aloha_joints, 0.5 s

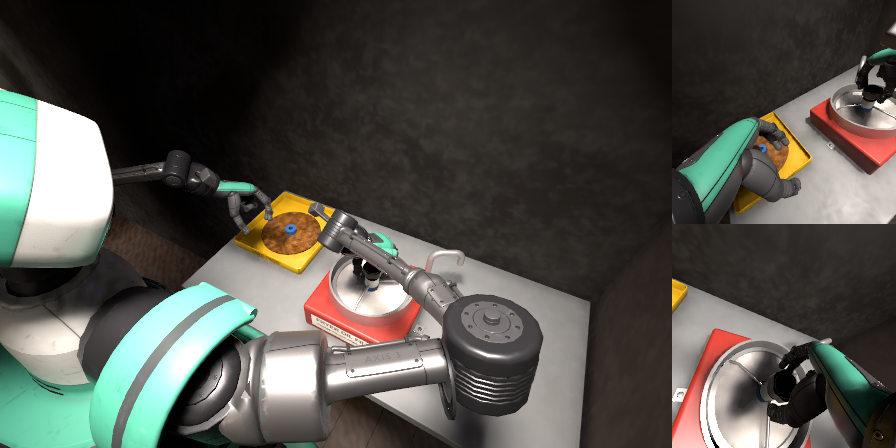R joints 103 61 -113 126 47 -78 98, 453 -221 161, 0 -1 -100, 91 -41 0, 55, tips 15 12 124, 24 81 125, 6 82 125, -10 40 63, -22 39 57. L joints 55 63 -58 129 61 -57 58, 417 81 205, -11 -40 -91, -97 25 0, 51, tips 15 -14 125, 23 -80 126, 7 -80 125, -10 -40 66, -21 -39 60. Torso joints 323. Base. Camera -40 -416 804, 63 37 -69, 48 -87 -2
[0.952, 1.098, -1.019, 2.259, 1.061, -0.986, 1.012, 0.53, 0.015, -0.014, 0.125, 0.023, -0.080, 0.126, 0.007, -0.080, 0.125, -0.010, -0.040, 0.066, -0.021, -0.039, 0.060, 1.792, 1.064, -1.977, 2.200, 0.820, -1.366, 1.712, 0.57, 0.015, 0.012, 0.124, 0.024, 0.081, 0.125, 0.006, 0.082, 0.125, -0.010, 0.040, 0.063, -0.022, 0.039, 0.057, 0.323, 0.000, 0.000, 0.000]

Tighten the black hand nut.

[0.950, 1.095, -1.022, 2.253, 1.059, -0.984, 1.009, 0.54, 0.015, -0.014, 0.125, 0.023, -0.080, 0.126, 0.007, -0.080, 0.125, -0.010, -0.040, 0.066, -0.021, -0.039, 0.060, 1.823, 1.306, -2.012, 2.125, 1.201, -0.736, 0.454, 0.56, 0.015, 0.012, 0.124, 0.024, 0.082, 0.125, 0.006, 0.082, 0.125, -0.010, 0.041, 0.065, -0.022, 0.039, 0.059, 0.325, 0.000, 0.000, 0.000]
